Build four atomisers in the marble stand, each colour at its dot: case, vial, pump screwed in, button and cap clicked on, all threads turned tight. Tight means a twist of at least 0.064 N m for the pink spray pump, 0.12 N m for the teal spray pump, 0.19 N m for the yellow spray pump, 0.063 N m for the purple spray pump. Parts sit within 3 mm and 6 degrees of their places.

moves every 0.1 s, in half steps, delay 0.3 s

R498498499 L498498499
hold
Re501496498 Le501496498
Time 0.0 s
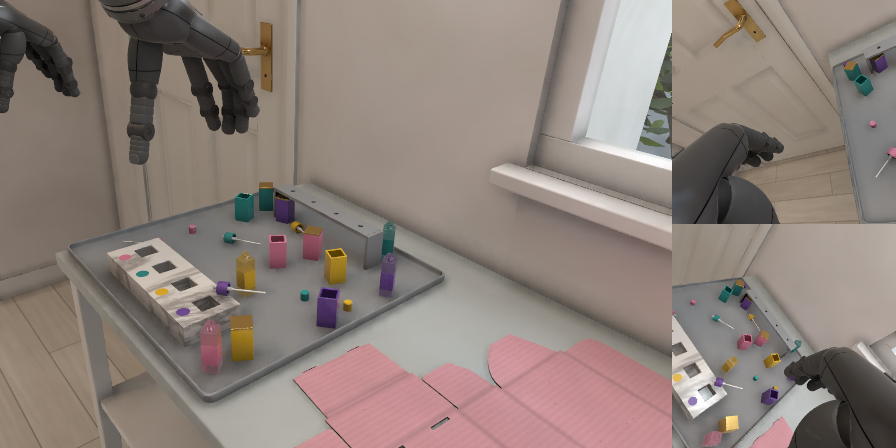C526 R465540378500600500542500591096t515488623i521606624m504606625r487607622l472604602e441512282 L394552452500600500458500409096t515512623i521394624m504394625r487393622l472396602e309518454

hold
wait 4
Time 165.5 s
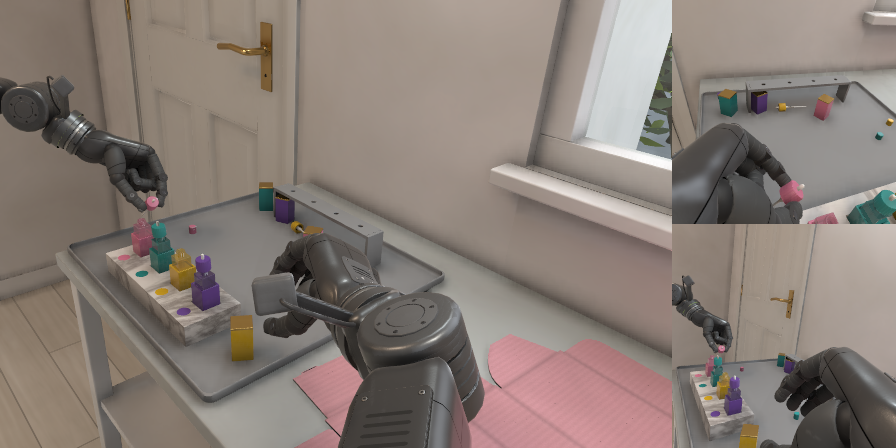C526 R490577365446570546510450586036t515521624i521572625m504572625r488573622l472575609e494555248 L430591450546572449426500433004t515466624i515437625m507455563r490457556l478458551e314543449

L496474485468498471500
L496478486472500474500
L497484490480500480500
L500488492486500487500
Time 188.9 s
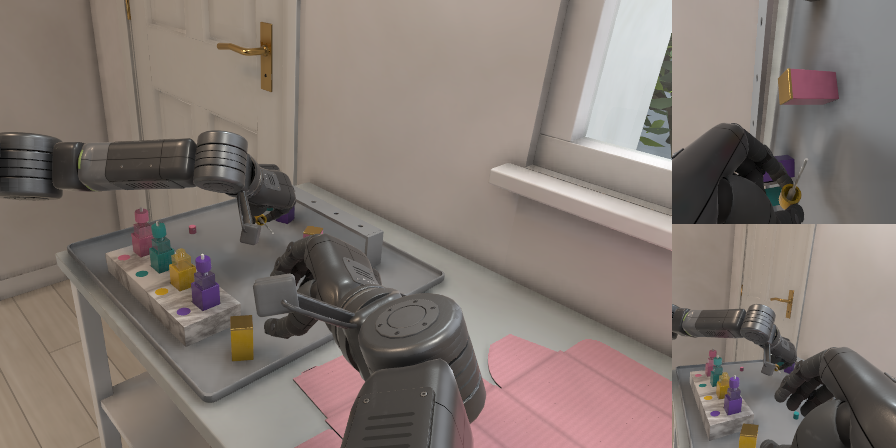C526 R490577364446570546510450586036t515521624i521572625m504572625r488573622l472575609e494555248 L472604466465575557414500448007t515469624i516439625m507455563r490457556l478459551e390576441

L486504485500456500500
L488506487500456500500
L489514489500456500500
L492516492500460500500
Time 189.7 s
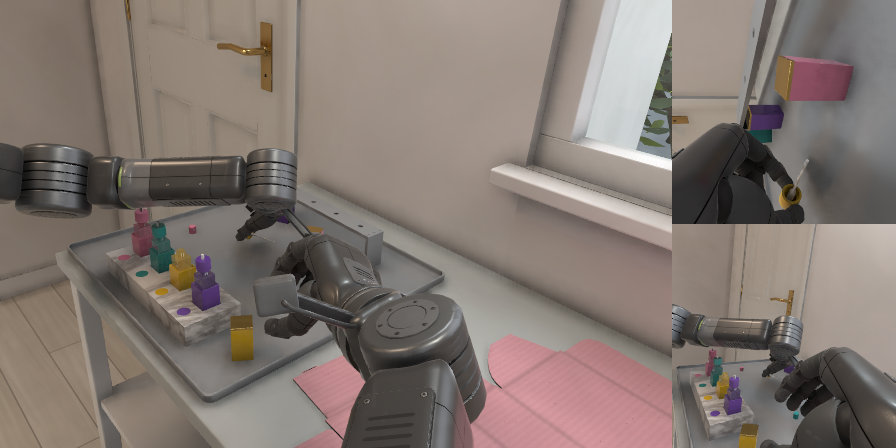C526 R490577364446570547510450586036t515521624i521572625m504572625r488573622l472575609e494555248 L468608460440575530456500410007t515469624i516439625m507455563r490457556l478459551e406576428

hold
L498510501
L498518501
L498520501501500502500
L498512501
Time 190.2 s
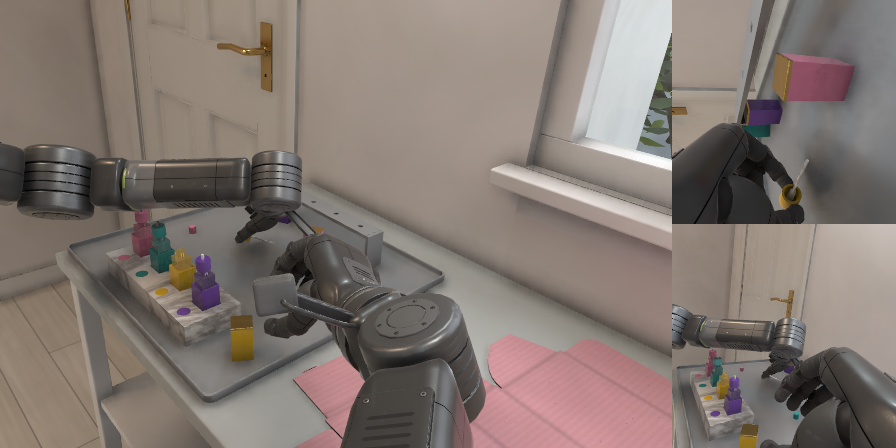C526 R490577364446570547510450586036t515521624i521572625m504572625r488573622l472575609e494555248 L468609459440575528458500409007t515469624i516439625m507455563r490457556l478459551e408576427

hold
hold
L498498501
hold
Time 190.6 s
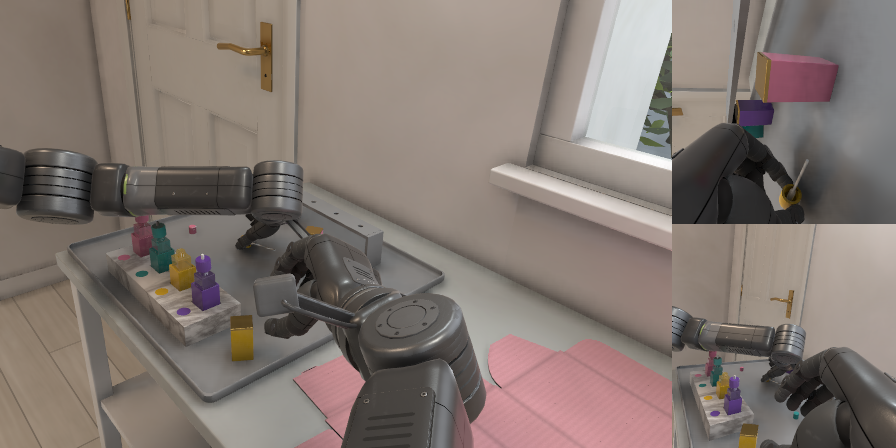C526 R490577364446570547510450586036t515521624i521572625m504572625r488573622l472575609e494555248 L468612459439574528458500409007t515469624i516439625m507455563r490457556l478459551e408577426

hold
Lt501497499i500503499
Lt500501500i500501500
Li500499500
Lt500501500i500498500
Lt500502500i500498500
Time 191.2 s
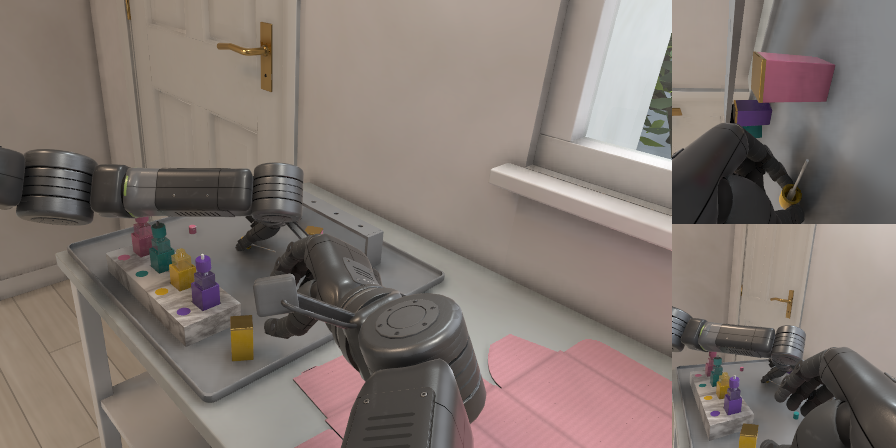C526 R490577364446570547510450586036t515521624i521572625m504572625r488573622l472575609e494555248 L468612459439574528458500409007t515469624i516439625m507455563r490457556l478459551e408577426

Lt500503500i500497500
Lt500503500i500497500m500501503r500501502l500500501
Li500497500m500500506r500500504l501503503
Li499498500m500500506r500502505l501502505
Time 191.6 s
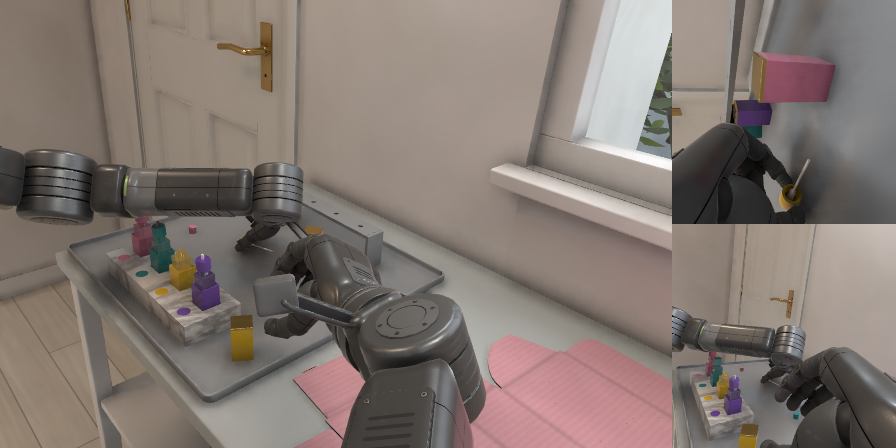C526 R490577364446570547510450586036t515521624i521572625m504572625r488573622l472575609e494555248 L468612459439574528458500409010t515471624i516437625m507455563r490457556l478459551e408577426

Lm500500506r500500504l500501503
L496486501499500498500i499499500m500500502r500500502l500500502
L496468501499500496500m499500502r500500502l501500502
L494458502495500489500t500502500i500498500m499500502r500500502l501501502
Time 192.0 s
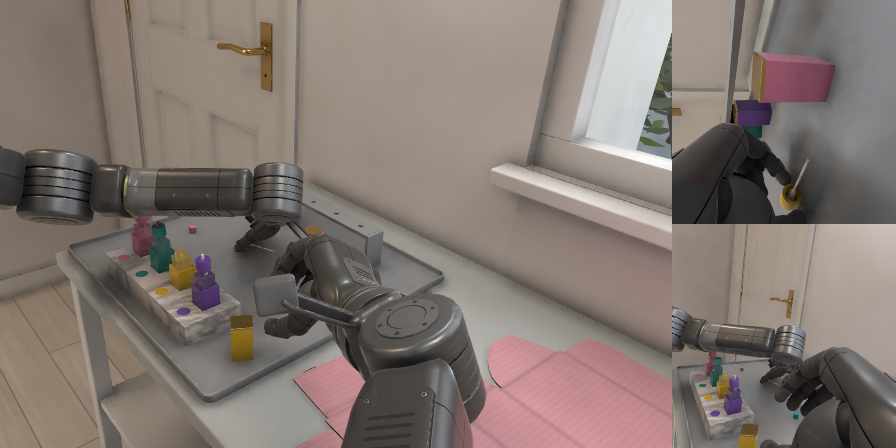C526 R490577364446570547510450586036t515521624i521572625m504572625r488573622l472575609e494555248 L468612459439574528458500409014t515474624i516434625m507456567r490458559l478461553e408577426

L492466502490500476500m500500503l501500502e472496528
L488478503483500467500t500501500m500500502r500500502
L485484506482500463500r500501501l500500501
L485486506482502463500m500500501r500501501l500500501
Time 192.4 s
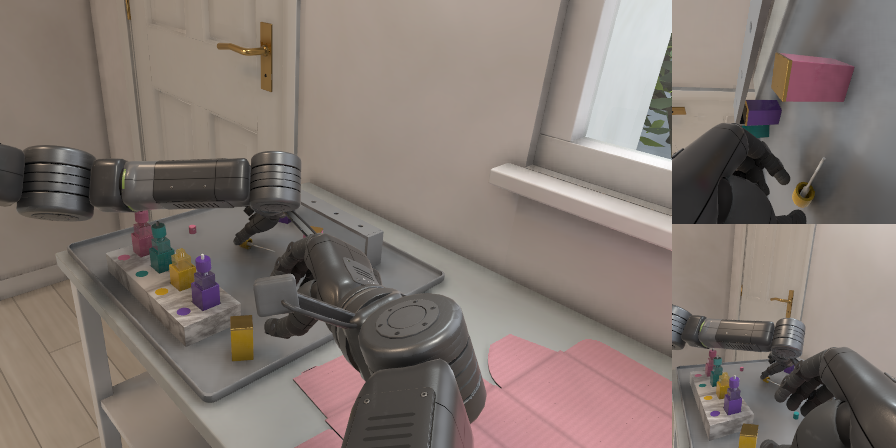C526 R490577364446570547510450586036t515521624i521572625m504572625r488573622l472575609e494555248 L468608459441576528458500409015t515474624i515432625m506456572r490458563l479461557e407576428

L485488506482502463500
L485488506482500463500r500501501
L483490507482500463500
L483492507482500463500
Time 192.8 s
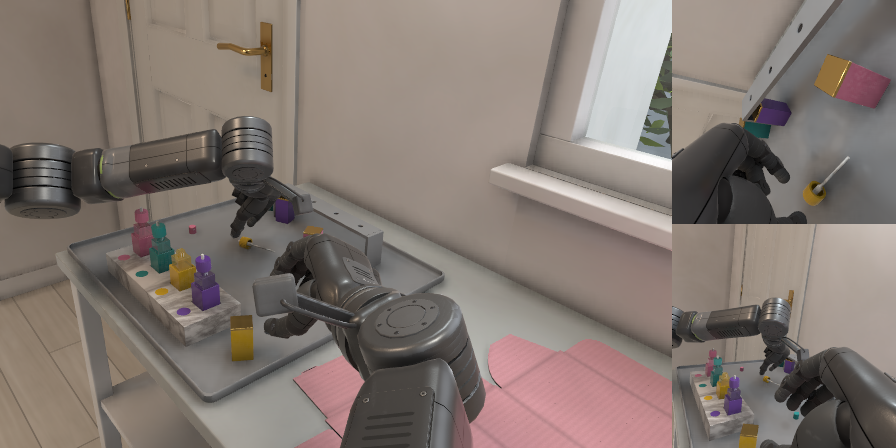C526 R490577364446570547510450586036t515521624i521572625m504572625r488573622l472575609e494555248 L466605460460590519457500410017t515475624i515430625m506456574r490459565l479462559e398579434

L483494507482500463500
L484494508482500463500
L483494507482500463500
L483494507482500463500e443528505
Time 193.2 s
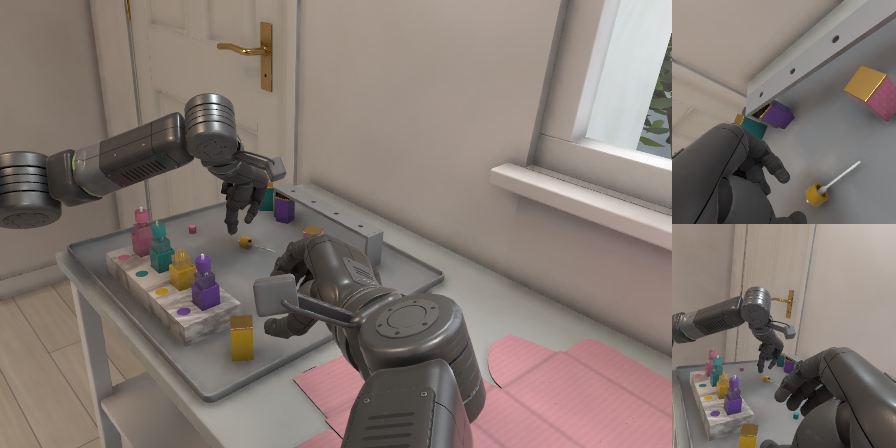C526 R490577364446570547510450586036t515521624i521572625m504572625r488573622l472575609e494555248 L465604461483598508457500410017t515475624i515430625m506456574r490460566l479461559e388584437

L483496507482500463500
L484498508482500461500
L483498507482500461500
L481500507482500463500
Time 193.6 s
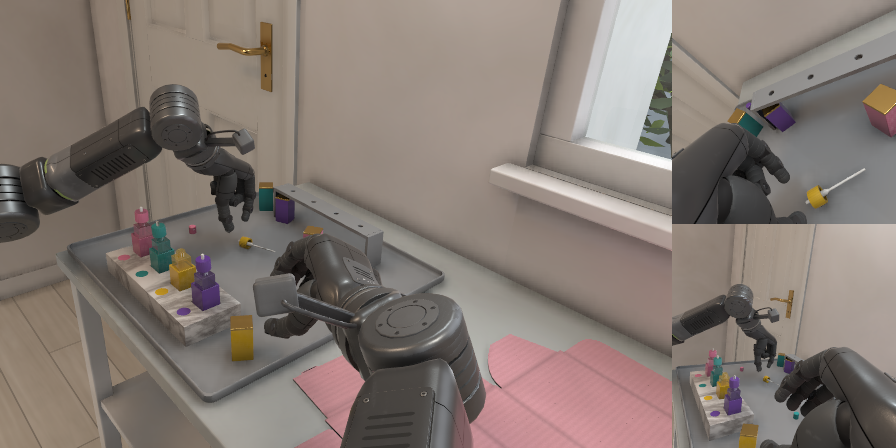C526 R490577364446570547510450586036t515521624i521572625m504572625r488573622l472575609e494555248 L463603461508600496456499410017t515475624i515430625m506456574r490460566l479461559e378591438

L483500507482502463500
L484502508482500463500
L483504507482500463500
L485508506482500463500
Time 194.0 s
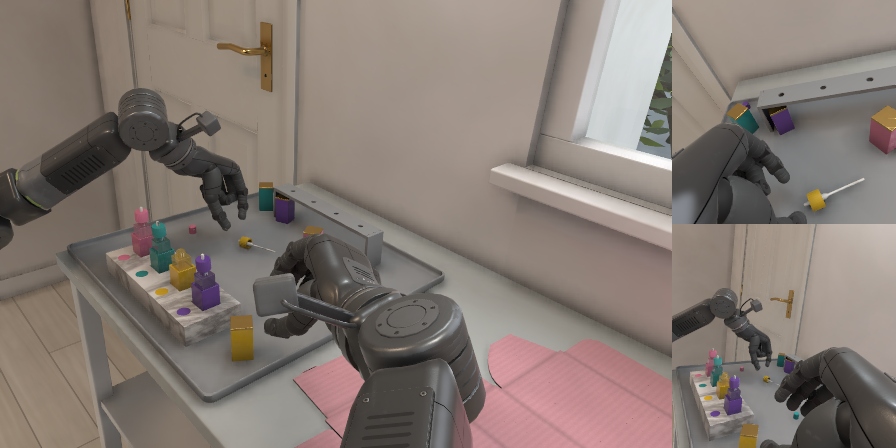C526 R490577364446570547510450586036t515521624i521572625m504572625r488573622l472575609e494555248 L461603462532593484456499410017t515475624i515430625m506456574r490460566l479461559e367597436

L488512503482500463500
L492512502486500471500
L494506502492500484500
hold
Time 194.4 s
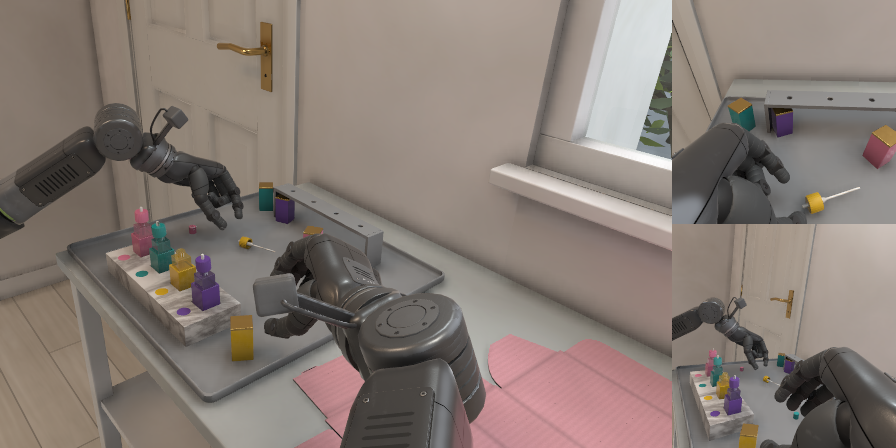C526 R490577364446570547510450586036t515521624i521572625m504572625r488573622l472575609e494555248 L459603463553581473456499410017t515475624i515430625m506456574r490460566l479461559e357603432

hold
hold
L511514493
L524528488499500498500
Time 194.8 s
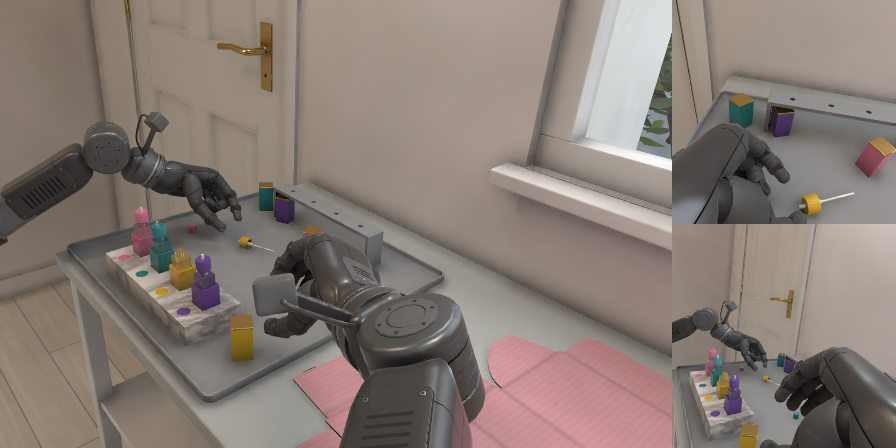C526 R490577364446570547510450586036t515521624i521572625m504572625r488573622l472575609e494555248 L459604464563571468455499410017t515475624i515430625m506456574r490460566l479461559e352606428

L529534484
L526528487
L520522489
L514516492
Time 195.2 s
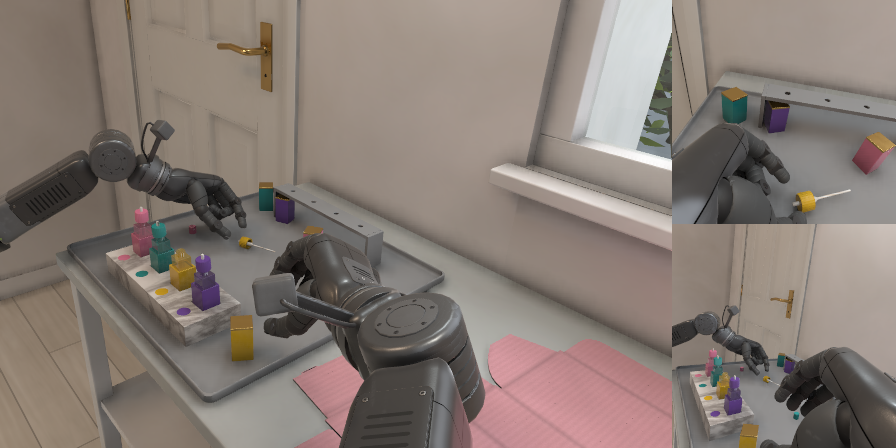C526 R490577364446570546510450586036t515521624i521572625m504572625r488573622l472575609e494555248 L461607463563571468455499411017t515475624i515430625m506456574r490460566l479461559e354607427

L507508496
L501502498
hold
Lt500498500i500501500
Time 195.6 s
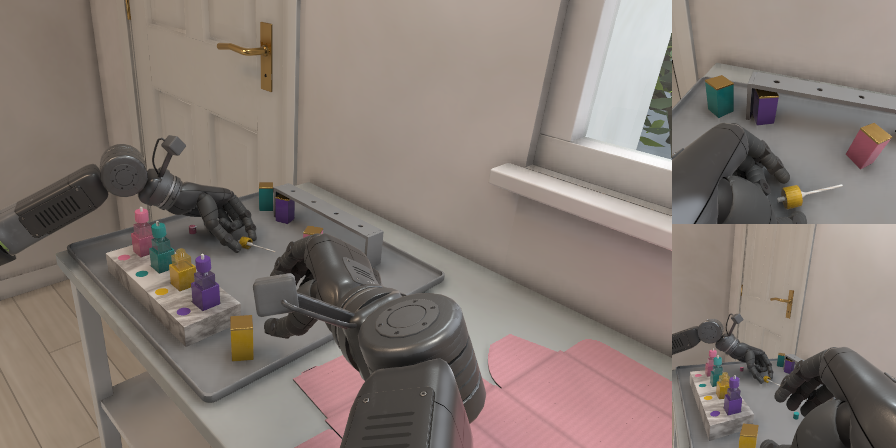C526 R490577364446570547510450586036t515521624i521572625m504572625r488573622l472575609e494555248 L466612460563570468455499410017t515475624i515430625m506456574r490460566l479461559e357609424

Lt500496500i500504500
hold
Lt500495500i500504500
Lt499496500i500504500
Lt499496500i500505500
Lt499496500i500505500
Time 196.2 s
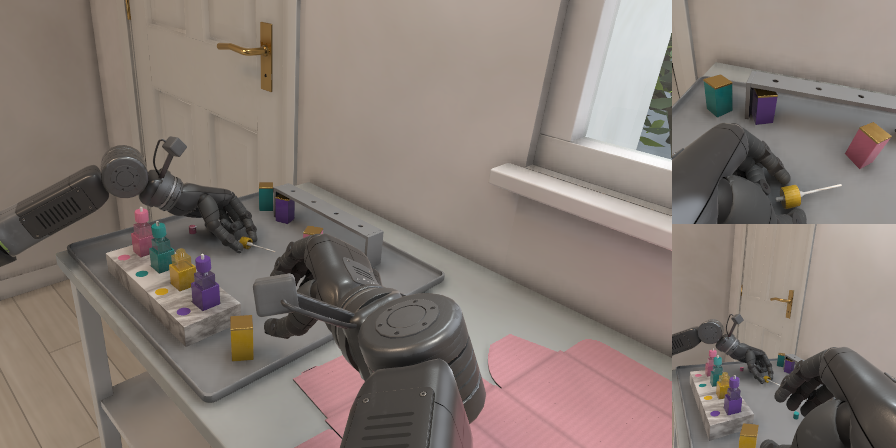C526 R490577364446570546510450586036t515521624i521572625m504572625r488573622l472575609e494555248 L466612460564570468456499410013t516472624i515432625m506456574r490460566l479461559e357609424

Lt499495500i500506500
Lt499495500i500506500
Lt500496498i501505498
Lt501490496i502511496m500500497r500500498l500499498
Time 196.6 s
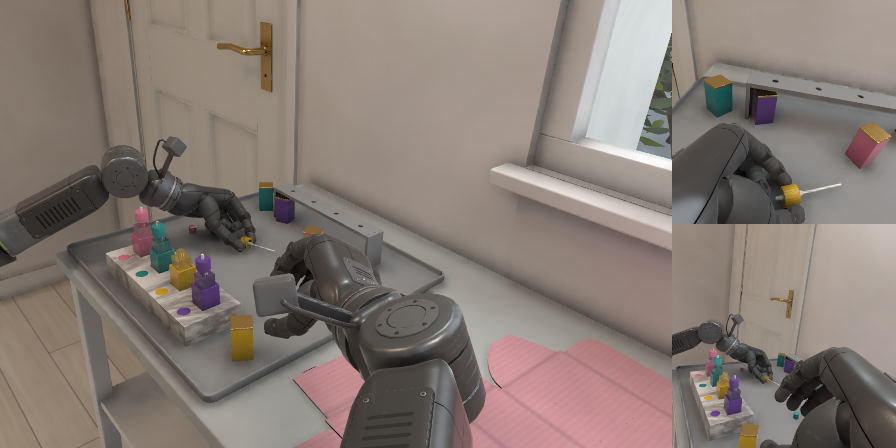C526 R490577364446570547510450586036t515521624i521572625m504572625r488573622l472575609e494555248 L466612460564570468455499410008t516469625i515436626m506456574r490460566l479461559e357609424

Lt501483494i503516494r500500497l501500497
Lt501482494m500500497r500500497l501500497
Li502515495m500500497r500500497l501499497
Lm500500497r500500497l501500498
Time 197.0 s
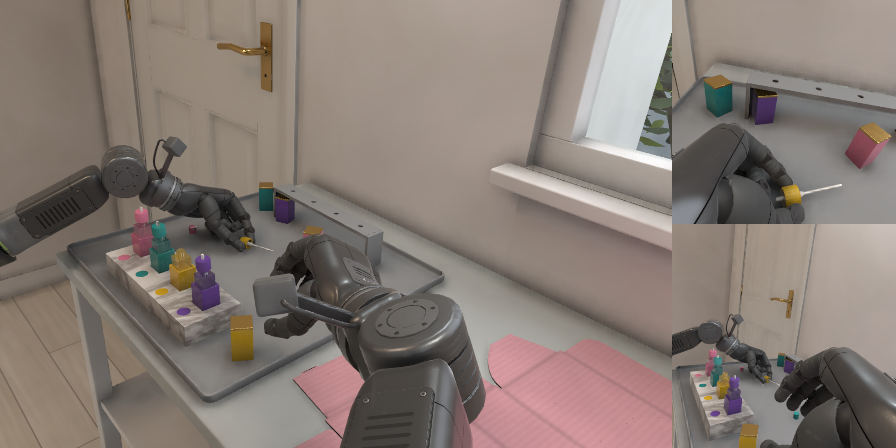C526 R490577364446570546510450586036t515521624i521572625m504572625r488573622l472575609e494555248 L466613460564570468455499410006t516468624i516438625m506456574r490460565l479461559e357609424

Lt500485495i501514495m500500497r500500497l500500498
Lt501483494i502516494m500500497r500500497l500500498
Lm500500497l500499498
L498488499501502502500m500500497r500499497l500499498
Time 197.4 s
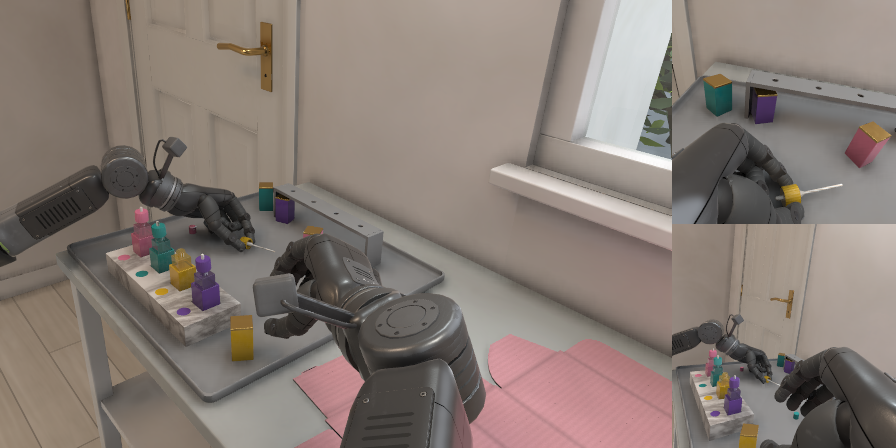C526 R490577364446570547510450586036t515521624i521572625m504572625r488573622l472575609e494555248 L466613460563570468455499410005t516467624i516439625m506456569r490460561l479461555e357609424

L497466495504506507500t500485495i502514495m500500497
L497448488508510514500t500487496i502512496m500500497l500499499
L494442477514516521500t500492498i501507498m500499498r499499499
L492448469517518526500l500499499
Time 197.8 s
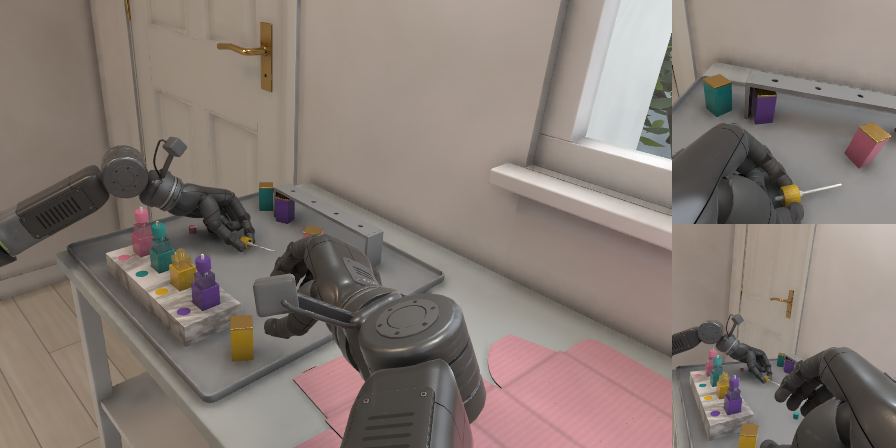C526 R490577364446570547510450586036t515521624i521572625m504572625r488573622l472575609e494555248 L466612460563571468455499411005t516467624i515439625m507456566r490460558l479460552e357609424

L493452465518520530500t501490497i501510497r500499499
L493456467520520530500t502488497i502511497r500498499
L493458467520520530500t502486496i502513496
L491460467522522529500t502485495i503515495
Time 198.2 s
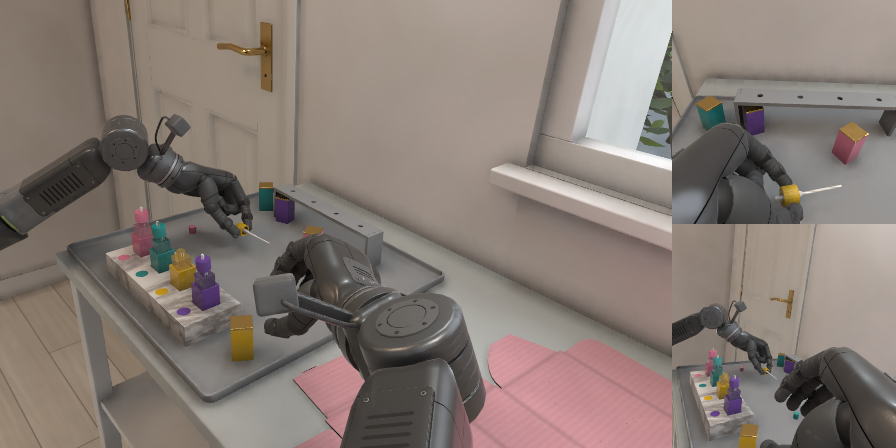C526 R490577364446570547510450586036t515521624i521572625m504572625r488573622l472575609e494555248 L465603456551580468447500415006t515467624i515438625m507455563r490458557l478459551e361603431

L491462465522522527500t502484494i503517494
L491464465524520527500
L491466465525520524500
L491466467525520524500
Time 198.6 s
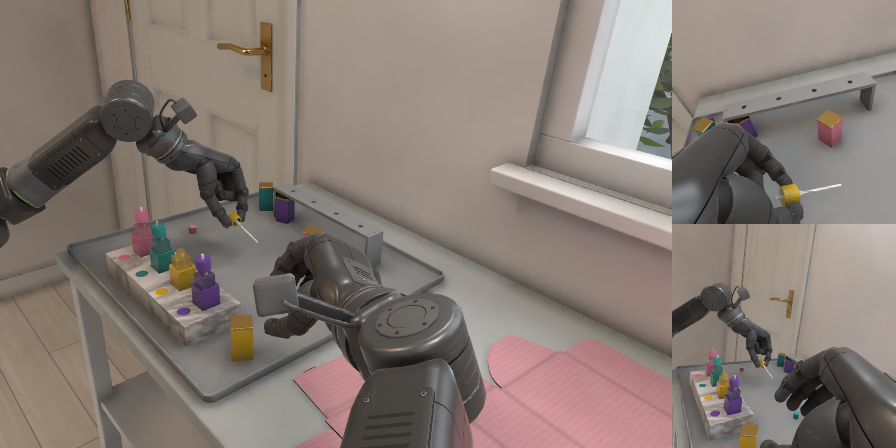C526 R490577364446570546510450586036t515521624i521572625m504572625r488573622l472575609e494555248 L463597451532591474438500421005t516466624i515438625m507455563r490457556l478458551e367595437

L491468465525520524500
L491468465527520524500
L490468463529520523500t501487496i502514495
L490470463528520521500t501485495i502516494e531452515
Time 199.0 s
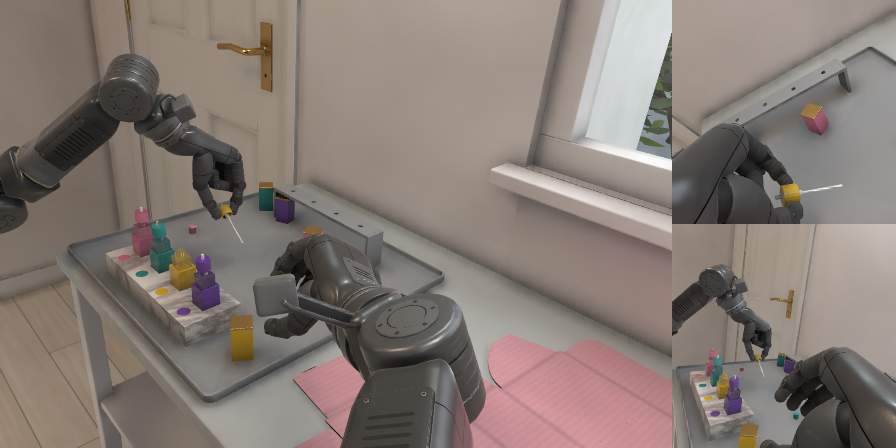C526 R490577364446570546510450586036t515521624i521572625m504572625r488573622l472575609e494555248 L461590444511599488427500432005t516466624i516438625m507455563r490457556l478458551e374588441

L490470461528520520500t501487496i502514495e526444520
L490472463530520519500t501485495i502516495e522436521
L488472462530520519500t502484495e524436519
L487472460529520517500e524434514
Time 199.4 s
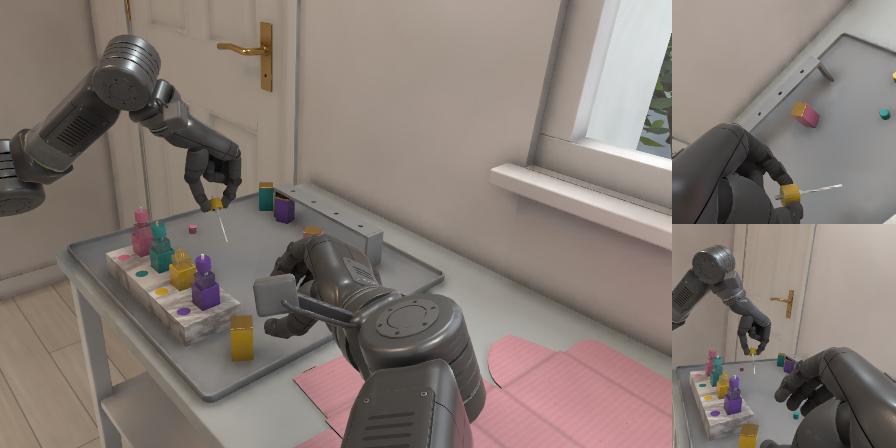C526 R490577364446570547510450586036t515521624i521572625m504572625r488573622l472575609e494555248 L459584438495600507419500442005t516466624i516438625m507455563r490457556l478458551e380580443

L487474458531520517500i503517494e525436510
L486474456531520515500e528434505
L486476454533520514500e528422505
L483478451532520512500e530408503
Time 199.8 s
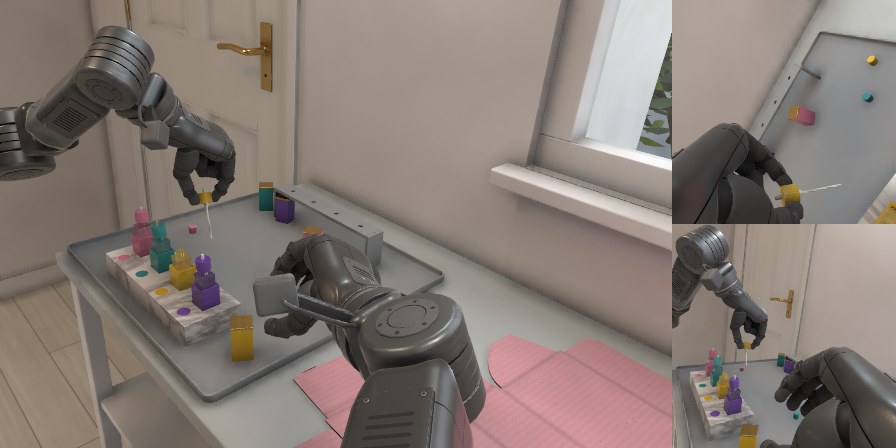C526 R490577364446570546510450586036t515521624i521572625m504572625r488573622l472575609e494555248 L457579431485595528412500453005t516466624i515438625m507455563r490457556l478458551e385568447

L482482449532520512500e532396496
L481494453532520510500e530410490
L483514461529518509500e529436484
L489522474522514507500e523466486
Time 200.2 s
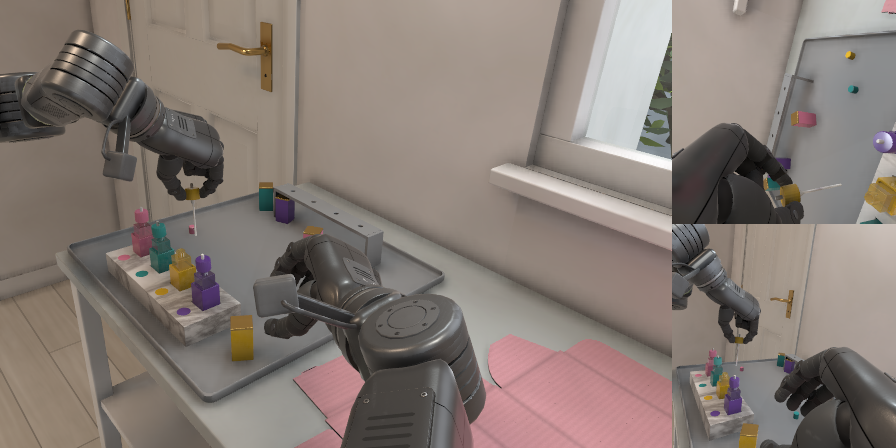C526 R490577364446570546510450586036t515521624i521572625m504572625r488573622l472575609e494555248 L454575423482584550406500465005t516466624i516438625m507455563r490457556l478458551e390553448

L494514487
Lt501489497i502512497
Lt500494498i501507498
hold
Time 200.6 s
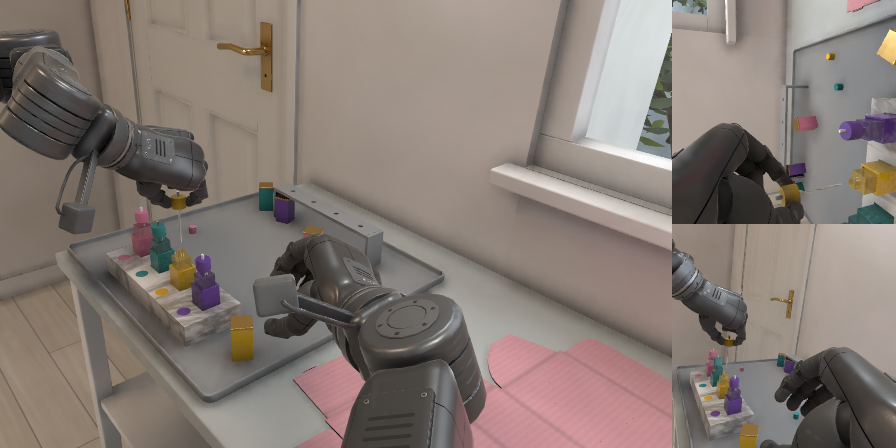C526 R490577364446570547510450586036t515521624i521572625m504572625r488573622l472575609e494555248 L452576416484572568403500477005t516466624i516438625m507455563r490457556l478458551e395540446

Ll500500501
L496502499499500498500m500500501r500500501e498494501
L494506500501500496500e498490501
L494508500e498486501
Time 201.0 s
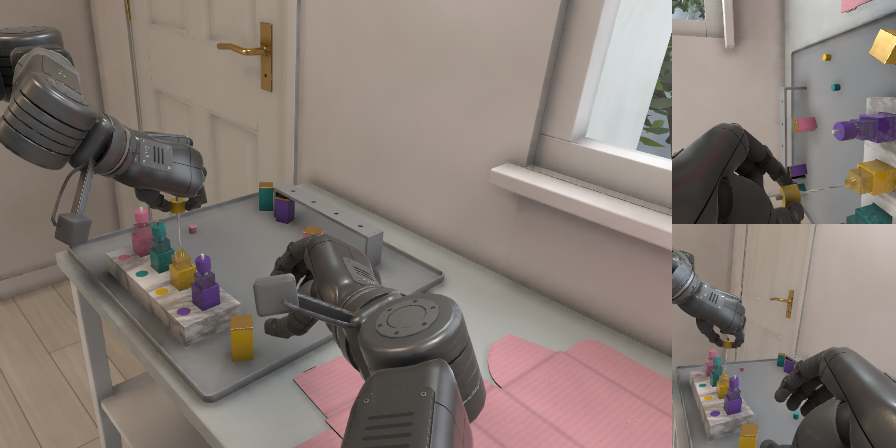C526 R490577364446570546510450586036t515521624i521572625m504572625r488573622l472575609e495555248 L452576416484571569403500478006t516467624i516438625m507455563r490457556l478458551e396540445

L494508502e498486501
L496506501e499482498
L498506501e501484498
L498506501e501484498
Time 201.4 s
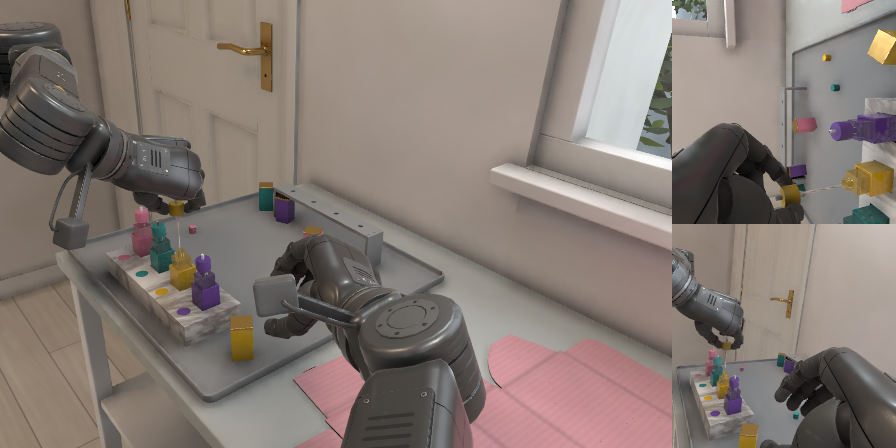C526 R490577364446570546510450586036t515521624i521572625m504572625r488573622l472575609e494555248 L451578416486571569403502478006t516467624i516438625m507455563r490457557l478458551e396538445

L498506501e501486498
Le501490498
hold
hold
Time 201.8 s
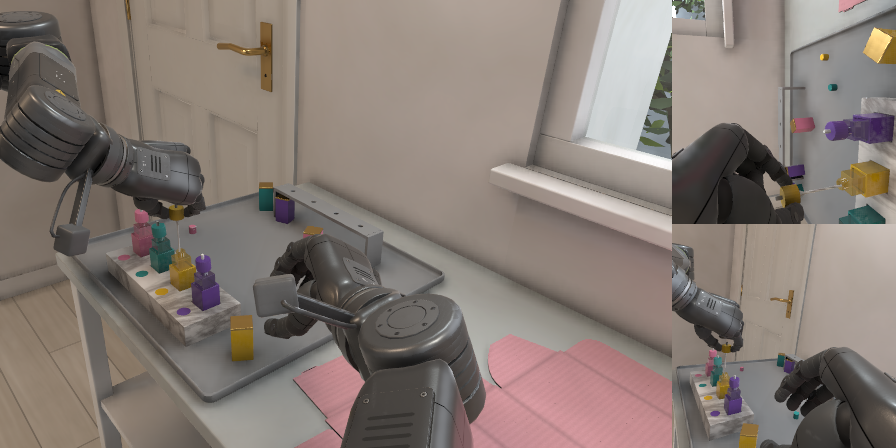C526 R490577364446570546510450586036t515521624i521572625m504572625r488573622l472575609e494555248 L451579416485571569403502478006t516467624i516438625m507455564r490457557l478458551e396535445

hold
L498510501499500498500e500496500
L498520501e503496497
L498528499e505496497
L498528499e507498496
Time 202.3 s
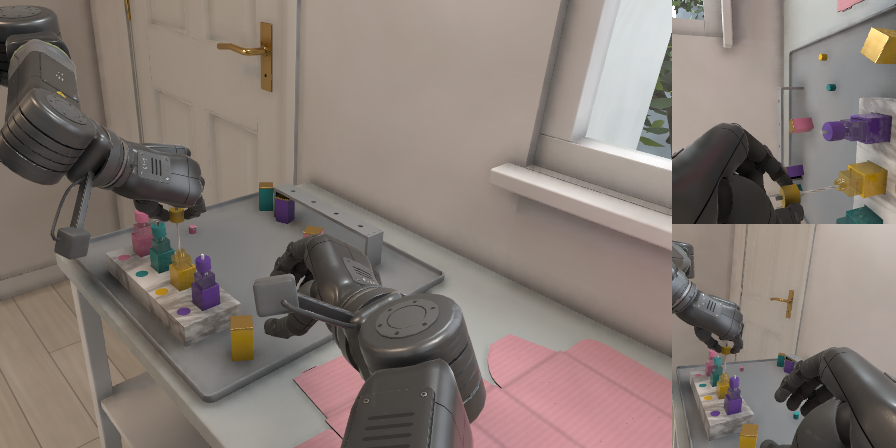C526 R490577364446570547510450586036t515521624i521572625m504572625r488573622l472575609e494555248 L451580416486571569403502478006t516467624i516438625m507455564r490457557l478458551e396534445

L498528501e507498496
L498530501e507498496
L498528501e509496494
L496526501e507496494
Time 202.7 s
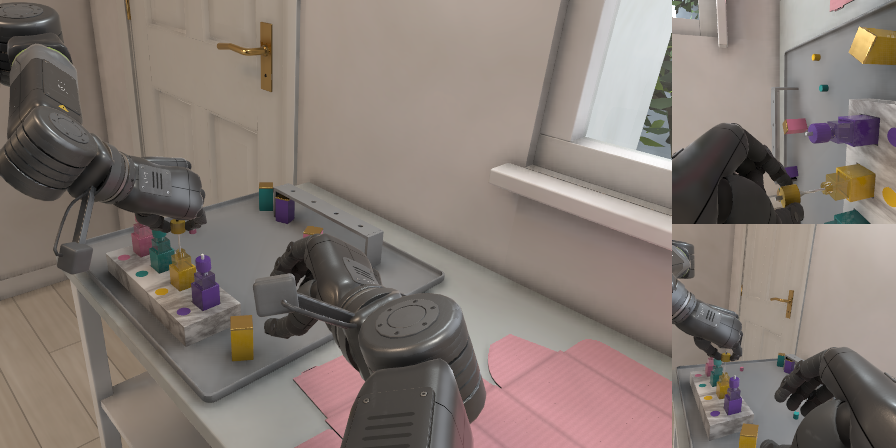C526 R490577364446570547510450586036t515521624i521572625m504572625r488573622l472575609e494555248 L451584416486571569403503478006t516467624i516438625m507455564r490457557l478458551e396533444

L498522499e507500496
L498514499
hold
L496502501t502491498i501508498
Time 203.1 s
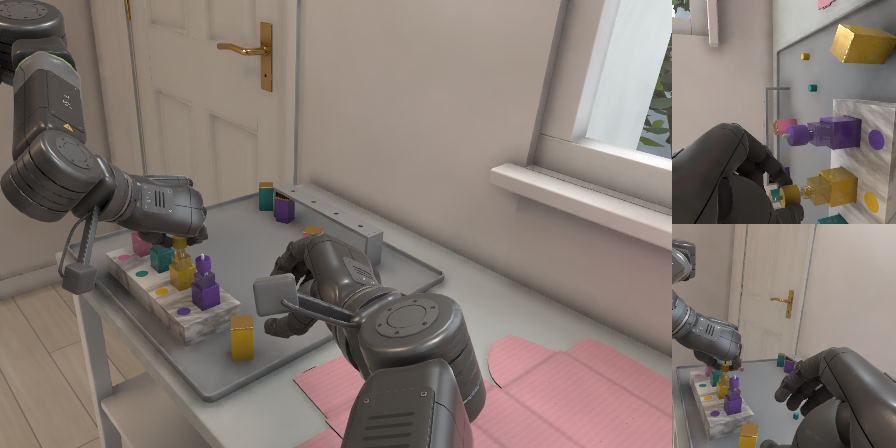C526 R490577364446570547510450586036t515521624i521572625m504572625r488573622l472575609e494555248 L451590416486571569403503478006t516467624i516438625m507455564r490457557l478458551e398533443

Lt502490497i501510497r500500499
Lt503488497i502511497m500500499
Lt502486496i502513496
Lt501493498i501507498
Lt500501500i499500500m500500501r500500501
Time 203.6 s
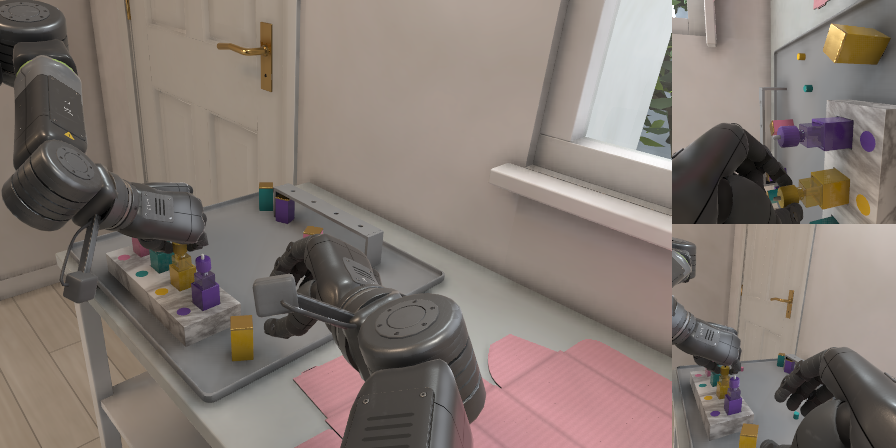C526 R490577364446570547510450586036t515521624i521572625m504572625r488573622l472575609e495555248 L451592416486571569403503478006t515467624i515438625m507455564r490457556l478458551e398533443

Li500499500
Lt500502500i500498500
Lt500502500i500498500
Lt500503500i500497500
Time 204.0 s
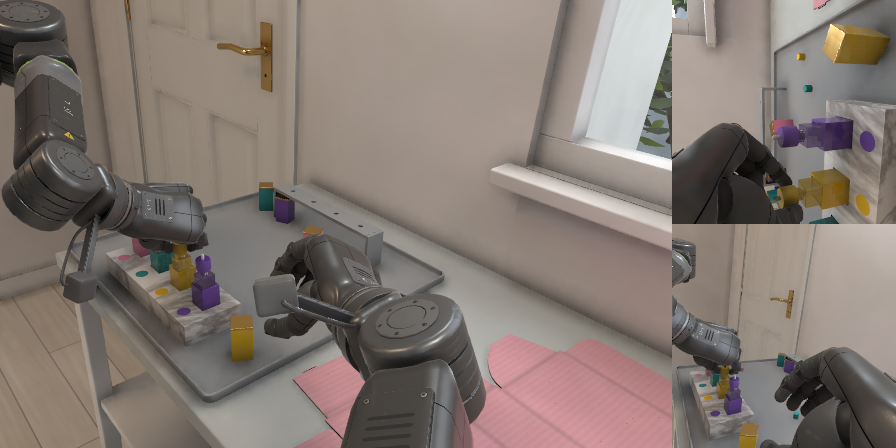C526 R490577364446570547510450586036t515521624i521572625m504572625r488573622l472575609e495555248 L451592416486571569403503478007t515468624i515437625m507455563r490457557l478458551e398533443

Lt501504500i500497500m500500501r500501501l500501501
Lm500502504r500502503l501502503
Lm500500506r500501503l500501502
Lt500501500i500499500m499500506r500503504l501501505
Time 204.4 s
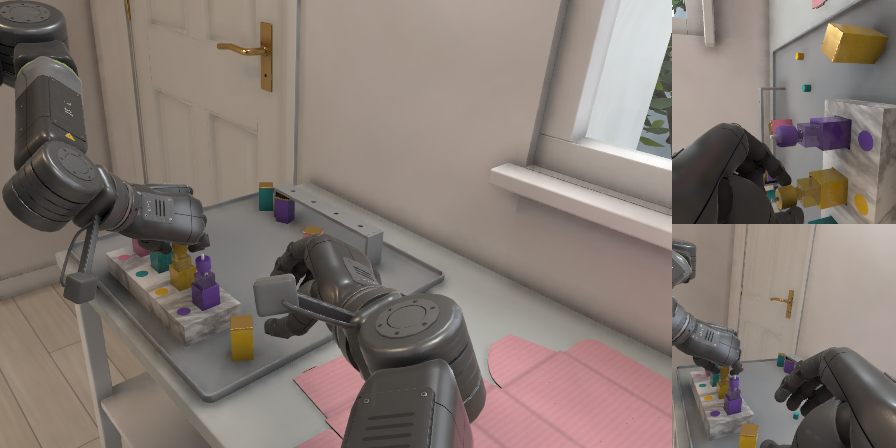C526 R490577364446570547510450586036t515521624i521572625m504572625r488573622l472575609e495555248 L451593416486571569403503478012t514471624i515434625m507455564r490457557l478459552e398533443

L498488501498498499500r500502504e499488498
L498472501493496498500t500501500l501501504e495464495
L499466502487488497500m500500502r500500502l500500502e489460499
L499472502480480493500m500500502r500500502l500500502e485480506
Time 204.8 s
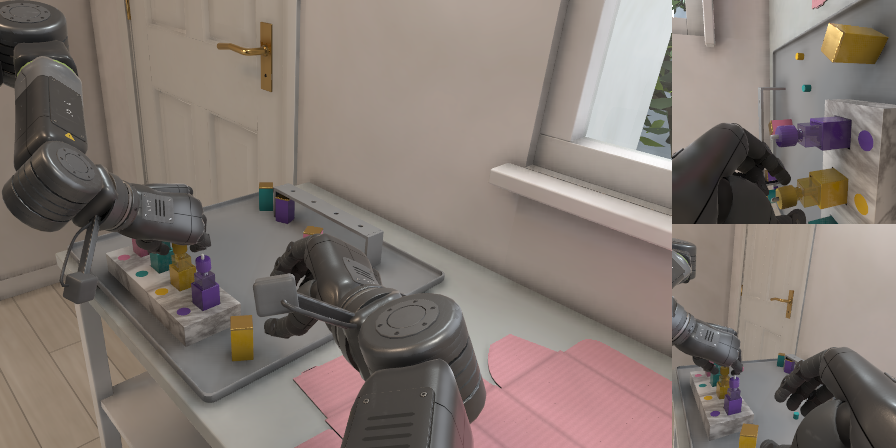C526 R490577364446570547510450586036t515521624i521572625m504572625r488573622l472575609e494555248 L451592416486571569403502478015t515474624i515432625m506456570r490460562l478461556e398533443

L499484504473474491500m500500502e479504516
L500488506470472489500m500500502r500499501e479512516
L500488506470472489500r500499501
L498490507470472487500
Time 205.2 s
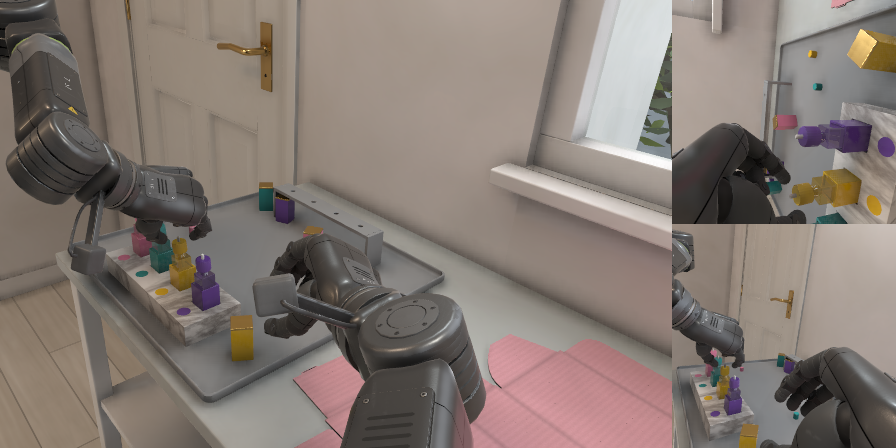C526 R490577364446570547510450586036t515521624i521572625m504572625r488573622l472575609e494555248 L451588416482578560405503468015t515474624i515431625m506456572r490461565l479461559e396527443

L497490505471472485500
L498490507473472484500
L497490505475472482500
L495490505475472482500
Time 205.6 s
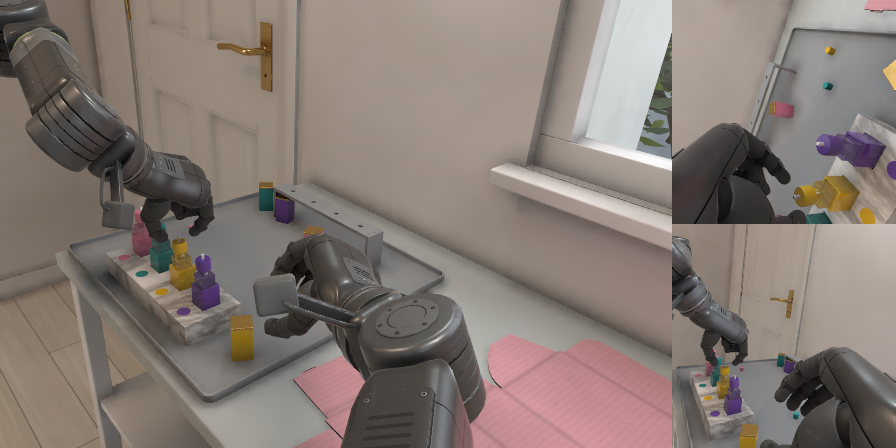C526 R490577364446570547510450586036t515521624i521572625m504572625r488573622l472575609e494555248 L451586416480590539413502451015t515474624i515431625m506456574r490460566l479461560e392530446

L495490505474472480500
L495492505476472479500
L496496507477472477500e471514514
L495500505477472477500
